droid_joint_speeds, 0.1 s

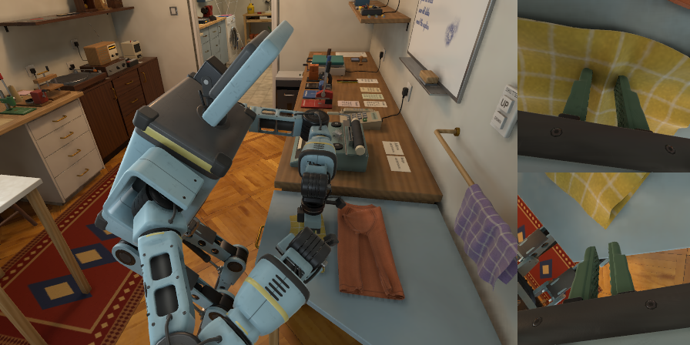R joints 82 60 -50 125 101 -84 7, 384 -190 810, -20 50 -84, 73 -50 -47, 13. L joints 119 9 -98 101 84 -82 96, 429 -29 754, 0 0 -100, 6 -100 0, 26. Torso joints 300. Base. Camera 424 -732 1459, -18 82 -55, 98 19 -4

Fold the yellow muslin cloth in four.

[0.00, 0.00, 0.00, 0.00, 0.00, 0.00, 0.00, 0.88, 0.00, 0.00, 0.00, 0.00, 0.00, 0.00, 0.00, 0.83, 0.000, 0.000, 0.000, 0.00]
